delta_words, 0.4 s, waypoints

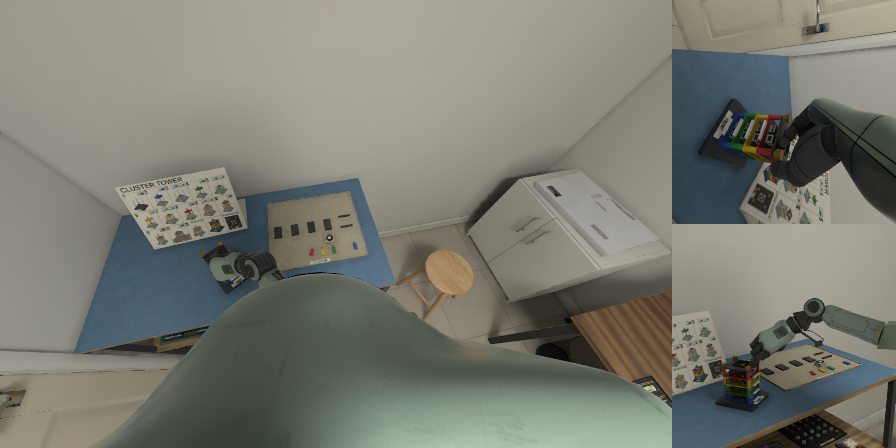R -392 785 329, -30 69 66, -91 0 -41, 14, tips 20 33 148, 23 79 149, 8 53 83, -13 50 73. Base. Camera 941, 0 85 53, 100 0 0

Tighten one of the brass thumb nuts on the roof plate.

R left 1 down 1 tipaway 0 close 1t500501500i496502501m500499507r500499506 B500500500
